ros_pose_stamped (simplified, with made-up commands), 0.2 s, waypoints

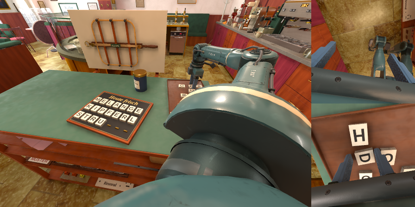R 255 -732 26, 0 0 -100, -62 79 0, 46. L 309 349 190, 0 0 -100, 0 -100 0, 110. Base. Head -55 40. Camera 78 -70 412, 44 -63 -64, -82 -57 0
right_pose: {position: {x: 0.2547, y: -0.7317, z: 0.0259}, orientation: {x: -0.326, y: 0.945, z: -0.001, w: 0.001}}
right_gripper: {position: 0.0461}
left_pose: {position: {x: 0.3094, y: 0.3494, z: 0.1903}, orientation: {x: -1.000, y: -0.001, z: 0.000, w: 0.000}}
left_gripper: {position: 0.1100}
base: {forward: 0.0000, left: 0.0000, turn_left: 0.000}
head: {pan: -0.961, tilt: 0.698}

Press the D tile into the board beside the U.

right_pose: {position: {x: 0.2547, y: -0.7317, z: 0.0213}, orientation: {x: -0.330, y: 0.944, z: 0.002, w: -0.002}}
base: {forward: -0.0006, left: 0.0000, turn_left: 0.000}
